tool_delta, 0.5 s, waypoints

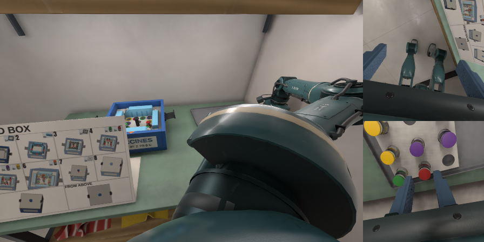R 452 435 547, 2 100 -1, -14 1 99, 31. L -430 119 51, 0 100 0, 51 0 86, 110. Base. Head -59 38. Camera 1309, 0 61 79, 100 0 0

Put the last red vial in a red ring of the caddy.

R499501521500499500500 L500500500 B500500500
